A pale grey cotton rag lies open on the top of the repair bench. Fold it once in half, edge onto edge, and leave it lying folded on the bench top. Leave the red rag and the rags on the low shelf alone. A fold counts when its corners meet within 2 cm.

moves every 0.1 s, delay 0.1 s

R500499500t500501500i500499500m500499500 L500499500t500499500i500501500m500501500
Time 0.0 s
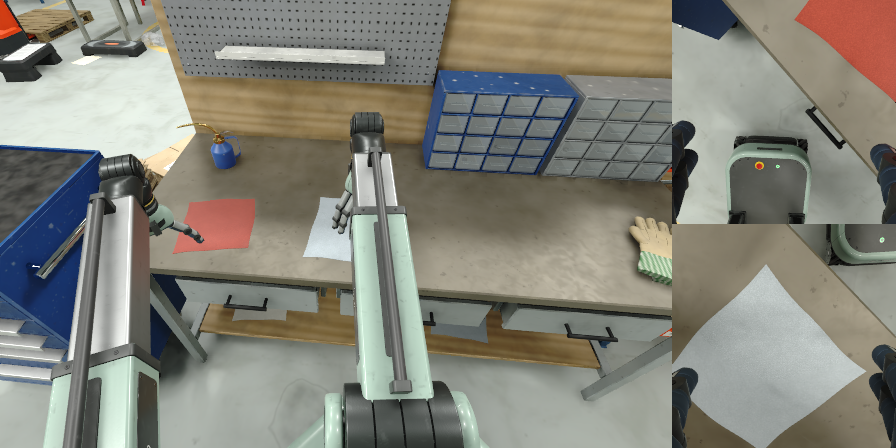C546 R516652408500600500423500436126t500425646i512574647m488574647e516596384 L399660381500600500577500564126t500575645i512426647m488426647e407601357

R499499499500502500500t500512500i500488500m500488500 L504499499500507498500t500488500i500512500m500512500
R498500499500504500500 L512500498500519496500i500512500m500512500
R497502499500507500500t500511499i500489499m500489499 L521501498501534493500t500489500i500511500m500511500
R496503499500510500500t500507499i500490499m500490499 L530502497503547491500t500493499i500511499m500511499
R496503499500512500500t500506500i500489500m500489500 L535502497505555488500t500494500i500511500m500511500
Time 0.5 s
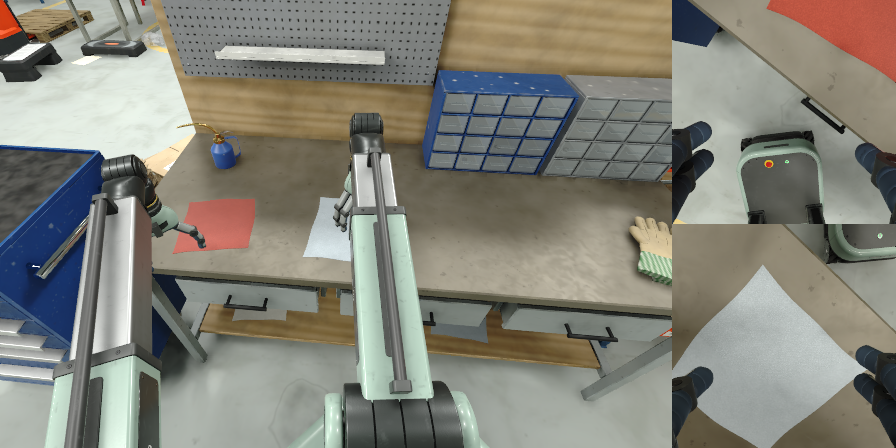C546 R515652408500600500420500440105t500438646i512560647m488560647e516596384 L404660380505600500589496545106t500562646i512439647m488439647e408602357

R495503499500513500500t500506500i500488500m500488500 L538502496507559487500t500494500i500511500m500511500
R495503499500513500500t500506500i500495500m500495500 L539502496510561486500t500494500i500505500m500505500
R495504499500514500500t500507500i500495500m500495500 L539502496512561486500t500493500i500505500m500505500
R496504499500514500500t500508500i500497500m500497500 L539503497514560486500t500492500i500504500m500504500
R496504500500514500500t500500501i500496500m500496500 L538503497516559486500t500500501
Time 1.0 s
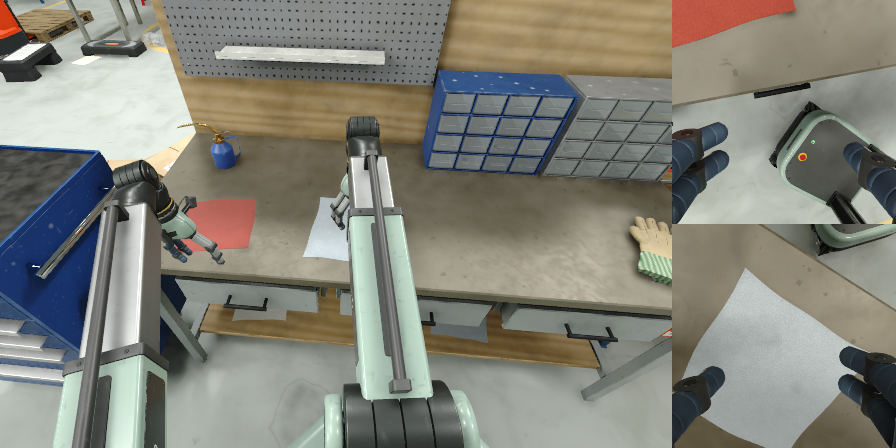C546 R514654408500600500410500456085t500447646i512549647m488549647e515597383 L420661379523597500590479462085t500553646i512451647m488451647e413604355

R496503500500513500500t500511500i500487499m500487499 L539503497519558486500t500489500i500512500m500512500
R495503500500513501500t500503500i500499500m500499500 L539503496522558485500t500498500i500501500m500501500
R495503499500513501500t500501499i500501500m500501500 L539502496524557485500t500497499
R495504499500513500500t500499499 L538502496526555485500t500501499i500496500m500496500
R496504499500513500500i500503500m500503500 L538502496528554485500
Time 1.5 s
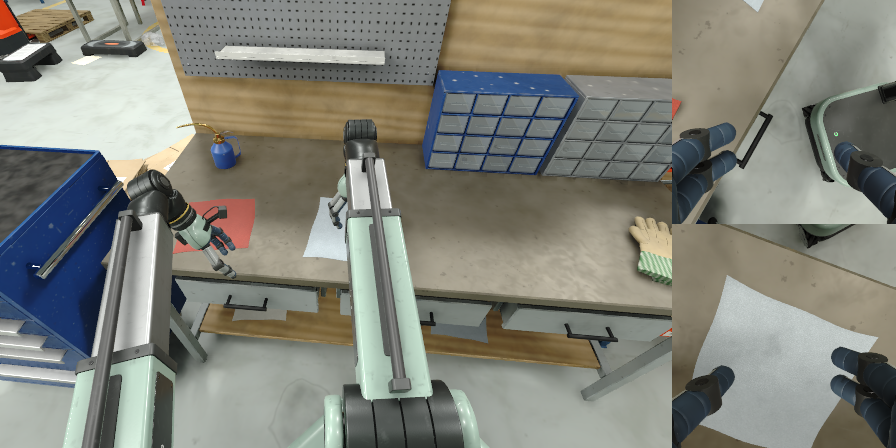C546 R512656408499600500404499474075t500453646i512544647m488544647e514599383 L437662378542591500527487405075t500547646i512455647m488455647e417608354

R496503499500513500500 L538503496530553485500
R495503499500513500500 L539503497532551486500
R495503499500514500500 L539503497534550486500
R495503499500514500500 L539503497536548486500
R495503499500514500500 L538503496538547486500
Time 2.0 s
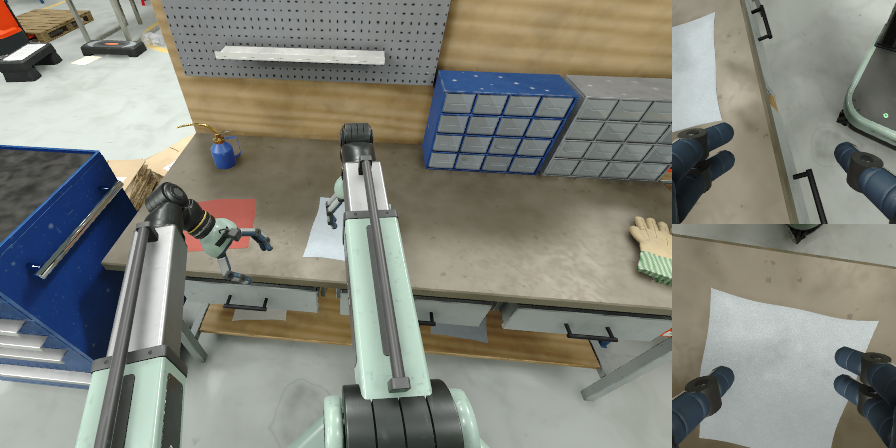C546 R510658408499600500400499493075t500453645i512546646m488546646e512601383 L453664377560580500458531415075t500547645i512454647m488454647e422614353

R495504499500513500500 L538503496540545486500
R496504499500513500500 L539503496541543486500
R496503499500512500500 L535503497538537488500
R497502499500510500500 L529502498532530490500
L519501498522520493500
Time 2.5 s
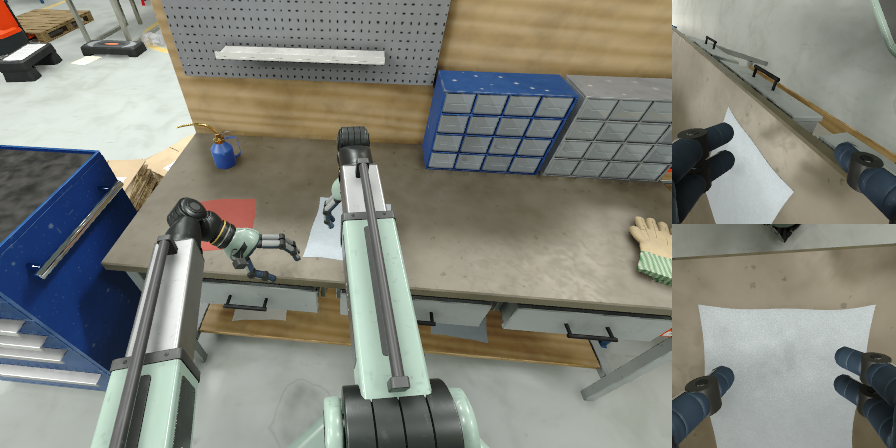C546 R509660407499600500401499511075t500453645i512546646m488546646e511602383 L469665376574568500434572480075t500547645i512454647m488454647e428622351

R499500499500503500500 L510500499512511496500
R499500500
hold
hold
hold
hold
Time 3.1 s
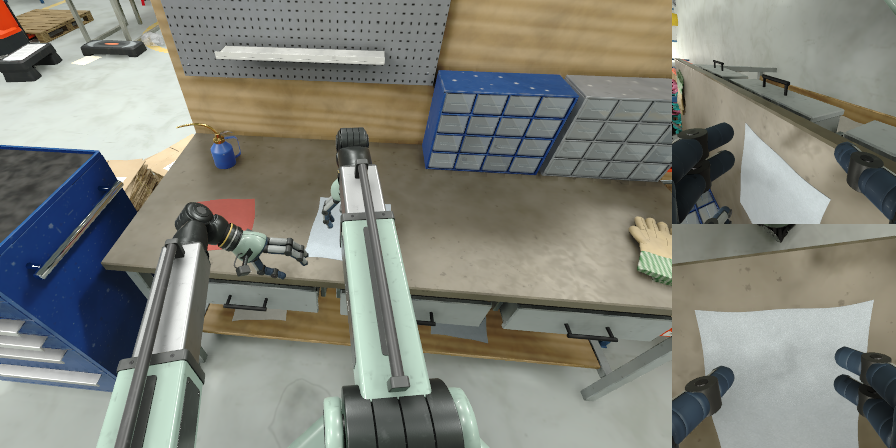C546 R508660408499600500401499515075t500453645i512546646m488546646e511603383 L473665375577564499436577500075t500547645i512454647m488454647e431625351

hold
R499498499 L499498499
hold
hold
R500498499
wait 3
R501509512
R502520525
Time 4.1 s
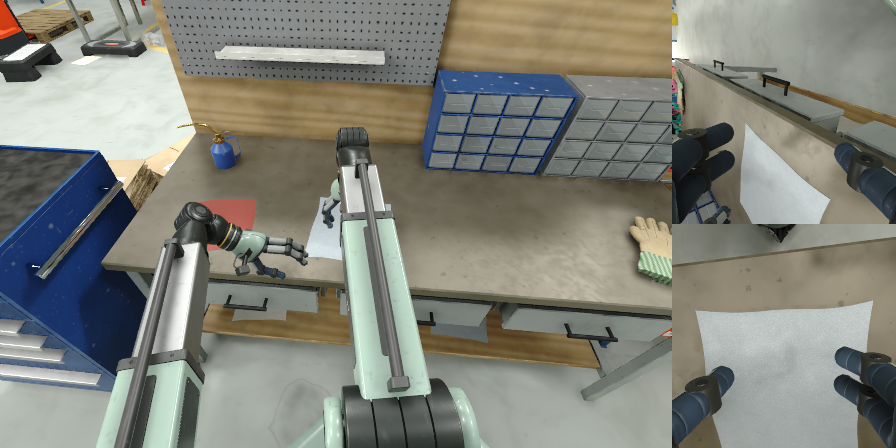C546 R508660407499600500401499515075t500453645i512546646m488546646e511602383 L473665375577564499436577500075t500547645i512454647m488454647e431624351

R504532540
R505539548
R506540547
R505538541
R503533529
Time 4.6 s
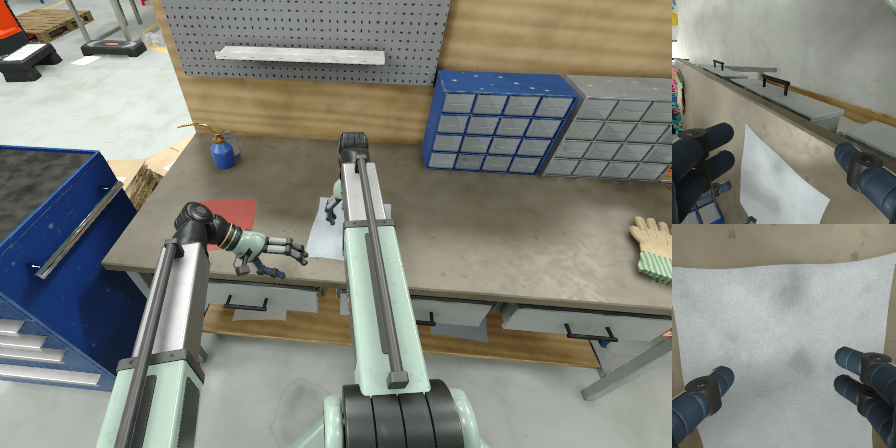C546 R510672422499600499401499515075t500453645i512546646m488546646e512612397 L473665375577564499436577500075t500547645i512454647m488454647e431624351

R502529518
R501524508
R500521503501500500500
R499515500
R499510500
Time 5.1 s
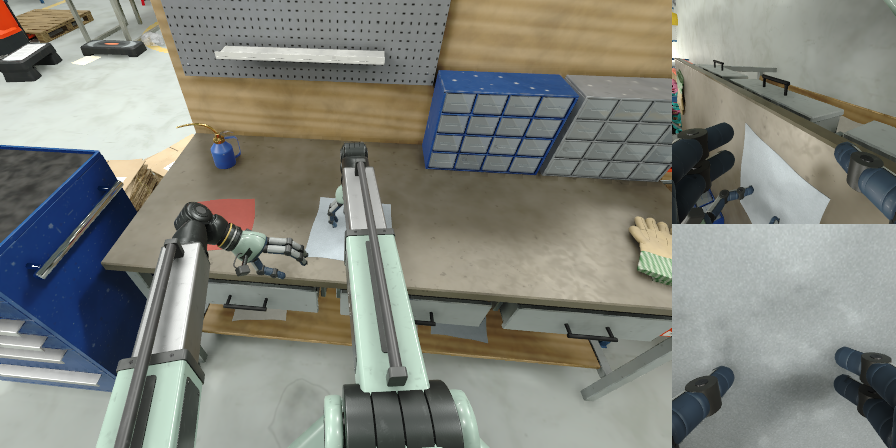C546 R511684430499600500401499515075t500453645i512546646m488546646e512622405 L473665375577564499436577500075t500547645i512454647m488454647e431624351

hold
hold
Rt500499501
hold
hold
R502504493i500501501
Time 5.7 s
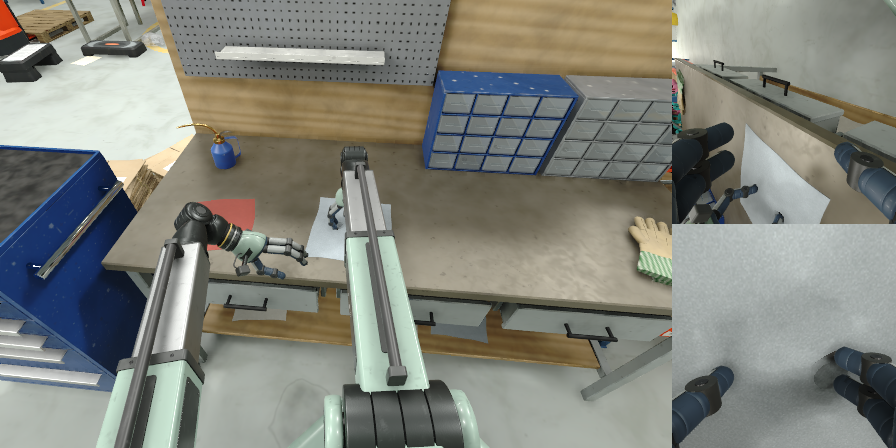C546 R511686431499600500401499515075t500453645i512546646m488546646e513624405 L473665375577564499436577500075t500547645i512454647m488454647e431624351

R504503486500499500500m500501501
R506503477
R508503472499498500500
R509503468499498500500
R510503467499498500500
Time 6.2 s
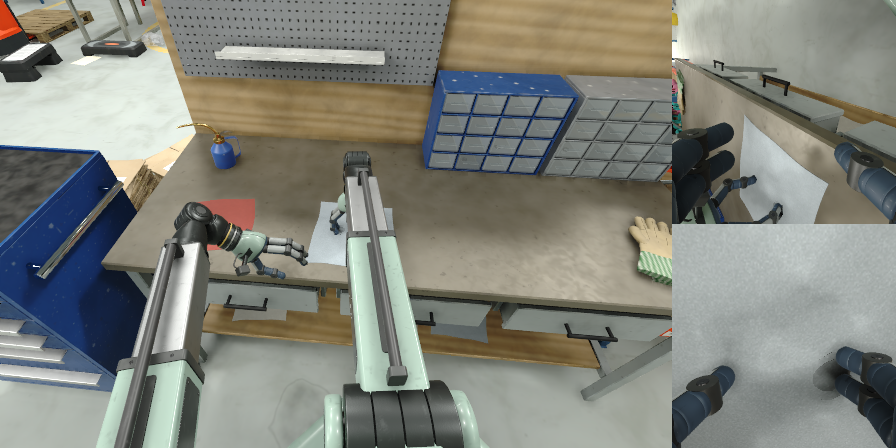C546 R513686424499600501401498514076t500454646i512547647m488547647e514624400 L473665375577564499436577500075t500547645i512454647m488454647e431624351

R510503466499498500500t500498500i500499500m500499500
R509503466499498499500
R509503466499498499500
R509503467500498500500t500498500
R509503471500498500500
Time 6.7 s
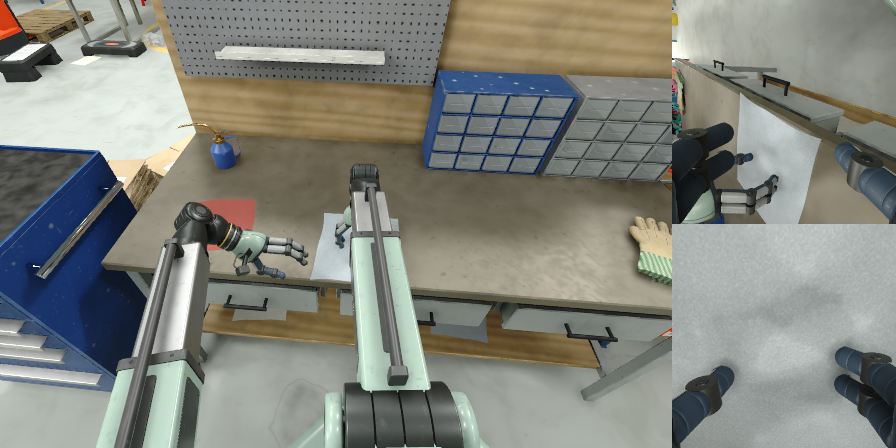C546 R516686411499600500401499511076t500453646i512546647m488546647e517623387 L473665375577564499436577500075t500547645i512454647m488454647e431624351

R507503477t500498500
R504503486
Rt500498500
hold
R500503498
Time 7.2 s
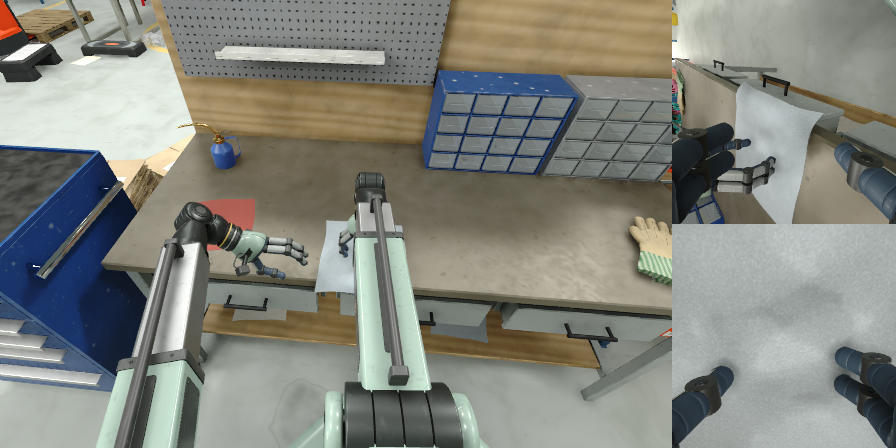C546 R519686404498600501400498510076t500453645i512546646m488546647e520623379 L473665375577564499436577500075t500547645i512454647m488454647e431624351

hold
hold
hold
hold
R500496499t500496500i500502501m500502500 L503506500
R501488498t500495500i500503501 L507512501
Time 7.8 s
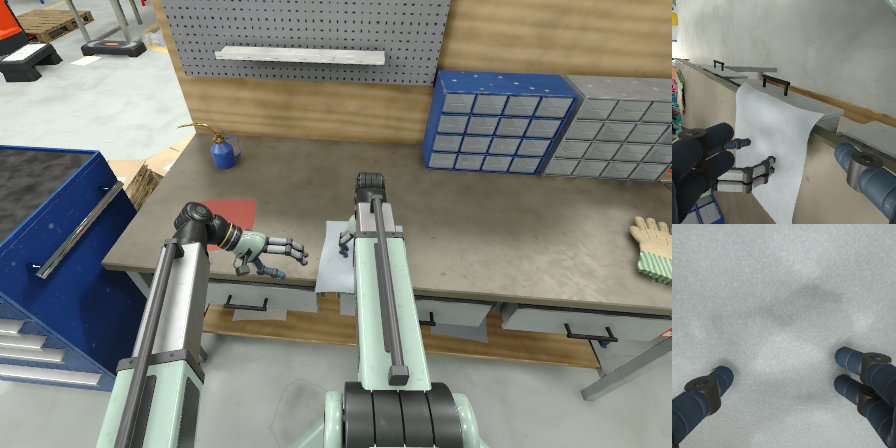C546 R519686404498600501400498510076t500453645i512546647m488546647e520623378 L473665375577564499436577500075t500547645i512454647m488454647e431624351

R504479497500500502500 L511521501
R510472493500500508500t500499500i500501500 L514525501
R528472482501502521500t500502500i500500499 L515527501
R546474471502503535500 L514527502
R560480459505504543500 L512526502
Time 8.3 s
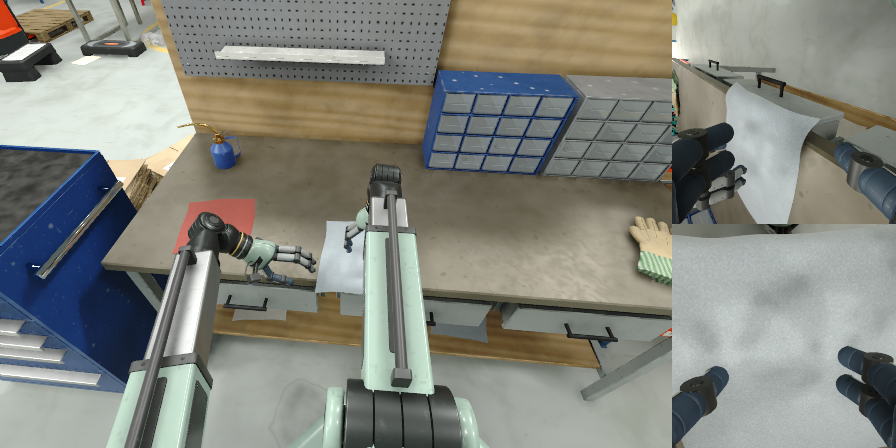C546 R524678400486599501402486511081t500450645i512548647m488548647e526618376 L478674376577564499436577500075t500547645i512454647m488454647e434631351

R563486451507504546500 L511524501
R559497443509507541500 L509523501
R551509438509510535500 L508521501
R538521442507511526500 L507520501
R524529452504509519500 L506519501
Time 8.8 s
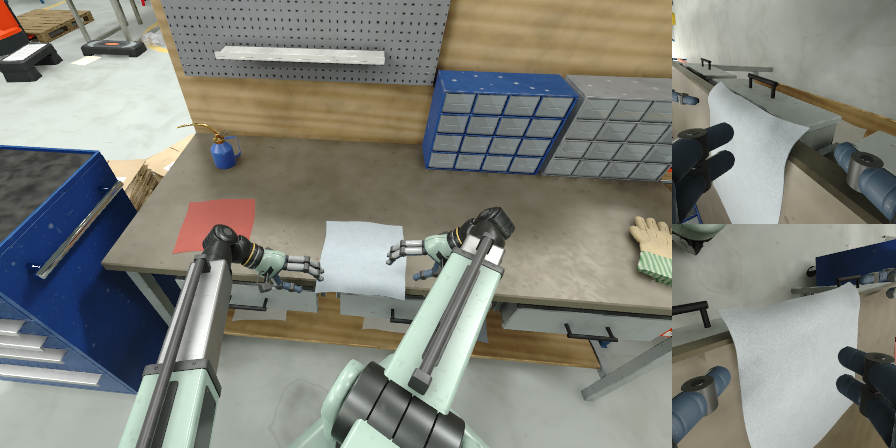C546 R546675379434574514427433514080t500451645i512548646m488548647e569625354 L482684377577564499436577500075t500547645i512454647m488454647e438640352

R510535470502505511500 L505517500
R499537486 L504516500
R493533498 L503513501
R491527504 L501509501
R493517505499500499500 L500505500
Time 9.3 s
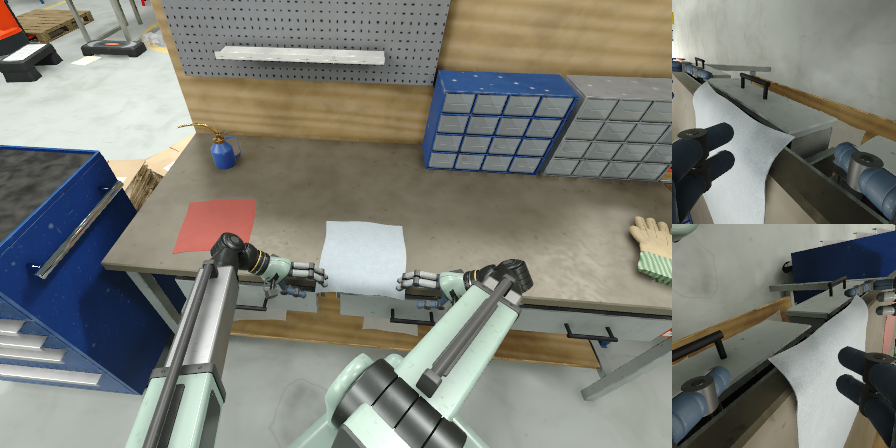C546 R549689370426564520438423516080t500451645i512548646m488548647e578642340 L484691377577564499436577500075t500547645i512454647m488454647e440646353

hold
hold
hold
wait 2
R492499502t500505500i500495500m500495500 L507500501t500495500i500505500m500505500
R485499505 L515500502
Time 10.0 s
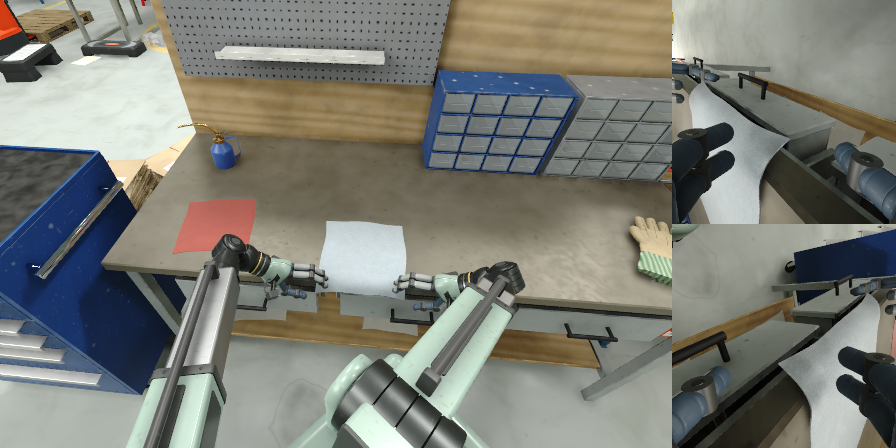C546 R548692371426564520438423517080t500451645i512548646m488548647e577645342 L484692377577564499436577500075t500547645i512454647m488454647e440647353

R478500508i500495500m500495500 L524501503t500495500
R476500510t500503500i500495500m500495500 L526500503t500495500i500505500m500505500
R479500508i500495500m500495500 L523499503t500495500i500505500m500505500
R485498506t500504500i500495500m500495500 L517498502t500495500i500505500m500505500
R492497503t500505500i500495500m500495500 L508497502t500495500i500505500m500505500
